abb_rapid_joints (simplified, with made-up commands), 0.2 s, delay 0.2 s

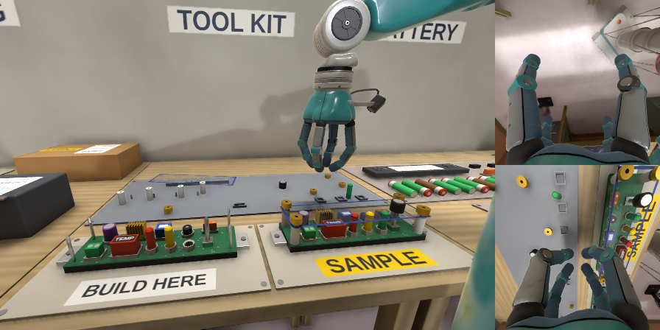R joints 68 110 -74 133 99 -72 -58, 298 -430 949, 1 0 -100, -12 99 0, 21, tips 0 -17 123, 17 0 123, 0 17 123, -18 0 123. L joints 88 103 -53 119 -59 108 -46, 311 398 1148, 0 0 -100, 0 -100 0, 126, tips 0 73 123, 73 0 123, 0 -73 123, -73 0 123. Torso joints 421. Base. Head -46 17. Camera 142 -67 1059, 67 -69 -29, -72 -70 0
T_ROB_R: MoveAbsJ [68.0,110.4,-74.0,133.3,98.7,-72.2,-58.3], v10, fine, tool0;
T_ROB_R: g_MoveTo 20.7;
T_ROB_R: Set_thumb [0.0,-16.9,122.8];
T_ROB_R: Set_index [17.5,0.0,123.0];
T_ROB_R: Set_middle [0.0,17.2,122.8];
T_ROB_R: Set_ring [-17.5,0.0,122.8];
T_ROB_L: MoveAbsJ [87.5,102.7,-52.5,118.9,-58.6,107.6,-46.2], v10, fine, tool0;
T_ROB_L: g_MoveTo 126.1;
T_ROB_L: Set_thumb [0.0,72.7,123.1];
T_ROB_L: Set_index [72.8,0.0,123.1];
T_ROB_L: Set_middle [0.0,-72.8,123.1];
T_ROB_L: Set_ring [-72.8,0.0,123.1];
Set_torso [420.9];
Set_base [0.0,0.0,0.0];
Set_head [-45.8,17.0];

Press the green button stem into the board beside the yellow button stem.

T_ROB_R: MoveAbsJ [63.0,120.9,-78.2,126.4,102.1,-66.4,-77.8], v300, fine, tool0;
T_ROB_R: g_MoveTo 20.9;
T_ROB_R: Set_thumb [0.0,-16.6,122.6];
T_ROB_R: Set_index [17.8,0.0,123.2];
T_ROB_R: Set_middle [0.0,17.3,122.7];
T_ROB_R: Set_ring [-17.6,0.0,122.8];
